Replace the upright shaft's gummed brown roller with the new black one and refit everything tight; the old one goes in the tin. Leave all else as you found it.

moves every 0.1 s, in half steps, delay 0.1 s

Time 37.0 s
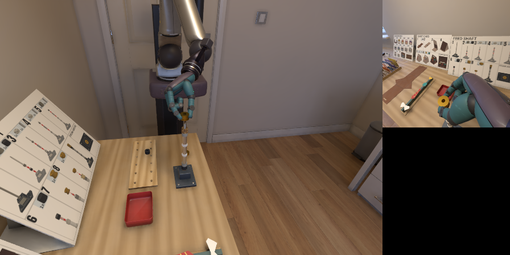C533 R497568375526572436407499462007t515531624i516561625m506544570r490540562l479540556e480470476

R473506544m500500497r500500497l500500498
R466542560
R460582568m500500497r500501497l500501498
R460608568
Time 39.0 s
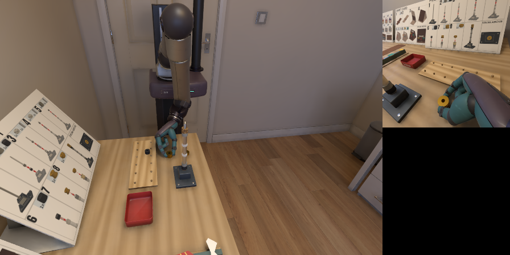C533 R482630402526572436407500462007t516531624i516561625m507545563r490543556l478542551e490514416

R499500501t501507498i501493498
R499498501t499500500i500499500
Rt500498500i500502500
R499496501t500496500i500504500
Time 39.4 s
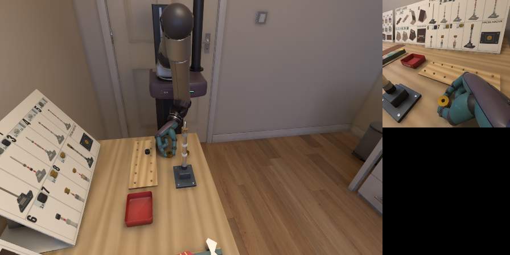C533 R482630402526572436407500462009t516529624i516562626m507545563r490543556l478542551e490514416

R499490501t500492500i500510500m500500502r500499502l500499501
R499480501t499491500i499509500m500497504r501497503l500500503
R498462504t499496500i499506500m500498508r500498506l500499504
R498444504m500499507r500499504
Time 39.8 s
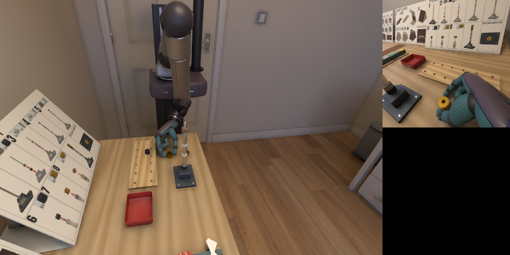C533 R482628402526572436407500462021t515522624i515571626m507543566r490540558l478541553e489511418

R503420500497500500500m500501506r500500503l501498505
R506400492i500499500r500500502l501498503
R515384478496500498500r500500502l501499503
R522376462m500501502r500500502
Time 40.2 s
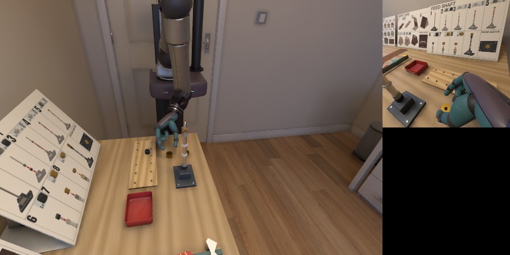C533 R483613401526571435407500462021t515522624i515572626m507543573r490540563l479539558e487493432

R533376450496500498500r500500502l500500502
R537380437496500498500r500500502
R542388430
R543396423497500497500
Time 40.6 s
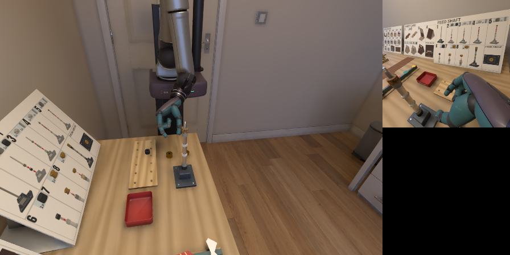C533 R487596393526570433407499463021t515522624i515571626m507544574r490540565l478539560e483476456

R543414423497500497500
R539434425r500500501
R533462436
R524482447
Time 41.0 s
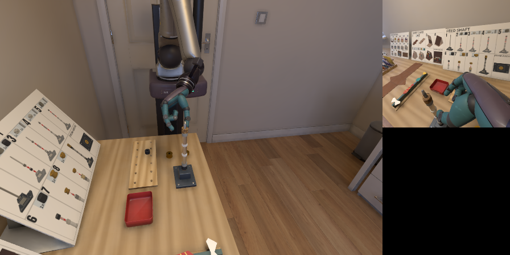C533 R494582380527569433407500463021t515522624i515571626m507544574r490540566l478539560e483473464

R514496468
R506498483
hold
hold
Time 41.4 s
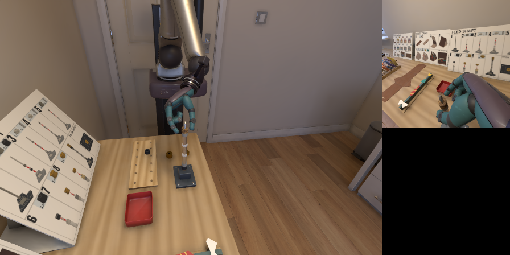C533 R497581375527569433407500463021t515522624i515571626m507544574r490540566l478539560e483474461

hold
R498500504497500500500t500505500i500494500
hold
Rt500505500i500493500
Rt500505500i501493500
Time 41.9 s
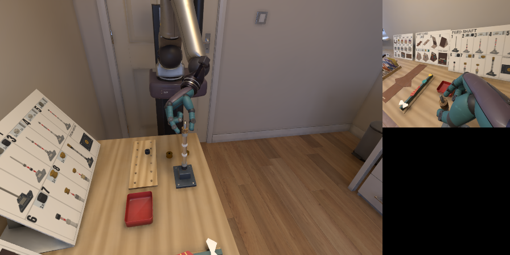C533 R497581375527568432407500463014t515526624i515566626m507544574r490540566l478539560e484474461

Rt500504500i501493500
Rt500504500i501493500
R497494503t500500499i500497500
R497490503t500505499i500495498m500500499r500500499l501500499
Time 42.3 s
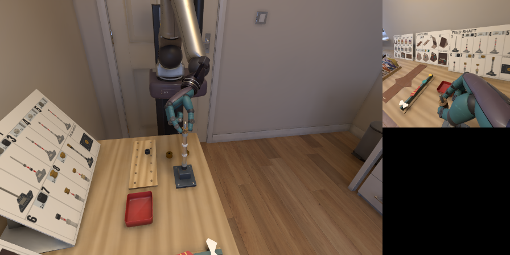C533 R497581375527568432407500463008t515529625i516560626m507544574r490540566l478539560e484474461

R499482501t500509497i501491496m500500497r500500497l501500497
R499474501t501511497i502490496
R499464501t501511497i502490497m500500497r500500497l501500497
R497458503m500500497r500500497l501500497
